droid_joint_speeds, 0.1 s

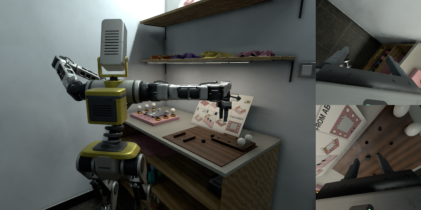R joints 82 102 -83 85 -88 89 59, 277 -623 141, 0 0 -100, -97 -23 0, 54. L joints 138 44 -144 122 -85 74 -48, 392 286 169, 12 32 -94, 94 -34 0, 110. Torso joints 388. Base. Camera -902 -377 493, 96 14 -22, 15 -99 -1

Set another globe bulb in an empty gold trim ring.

[0.11, 0.46, -0.28, 0.02, 0.03, -0.16, -2.16, 0.47, -0.02, 0.00, -0.01, 0.01, -0.03, -0.02, 0.02, 0.00, 0.012, 0.000, 0.000, 0.00]
